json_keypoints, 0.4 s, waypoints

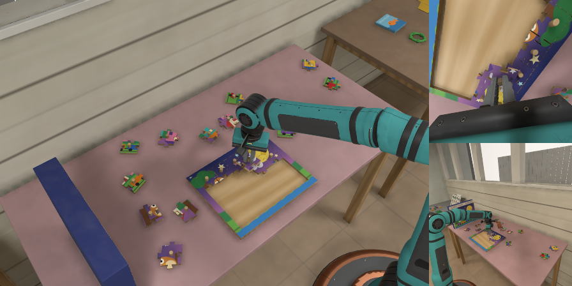R 623 224 68, 1 -1 -100, 69 73 0, 10. Camera -29 746 1099, 56 -33 -76, -51 -86 0
{"arm": {"points": [622.5, 225.4, 187.9, 613.0, 213.3, 67.9, 633.6, 235.2, 67.9]}}

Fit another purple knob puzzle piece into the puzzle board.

{"arm": {"points": [609.0, 243.7, 161.3, 601.4, 236.5, 41.3, 616.2, 249.8, 41.2]}}
